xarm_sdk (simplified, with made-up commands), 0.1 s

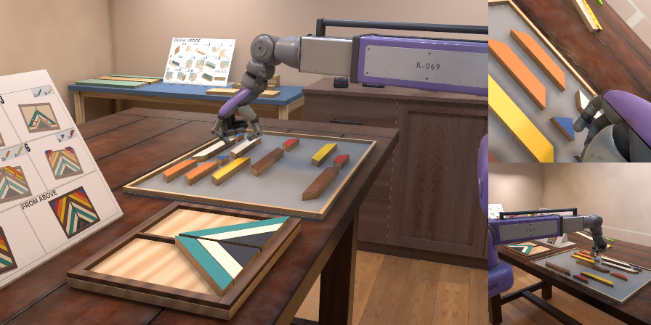R 676 -131 58, -22 -3 -97, 96 14 -23, 22, tips 16 20 106, 17 77 105, 7 36 87, -8 32 78, -19 32 70. Base. Camera 210 1158 392, 32 -91 -27, -94 -33 1
arm.set_servo_cartesian([676.4, -130.7, 58.5, -167.0, -0.1, 98.4])
arm.set_gripper_position(200)
arm.move_thumb(16.2, 19.6, 105.7)
arm.move_index(16.7, 77.1, 105.1)
arm.move_middle(6.5, 36.1, 86.6)
arm.move_ring(-8.5, 31.6, 78.3)
arm.move_little(-18.6, 32.1, 70.4)
base.move(0.0, 0.0, 0.0)

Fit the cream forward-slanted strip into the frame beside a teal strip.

arm.set_servo_cartesian([691.1, -195.0, 56.7, -167.6, 0.5, 94.4])
arm.set_gripper_position(203)
arm.move_thumb(16.2, 20.1, 105.4)
arm.move_index(16.7, 77.1, 105.0)
arm.move_middle(6.5, 36.2, 85.9)
arm.move_ring(-8.6, 31.4, 77.6)
arm.move_little(-18.4, 32.3, 70.8)
base.move(-0.1, 0.2, 0.0)
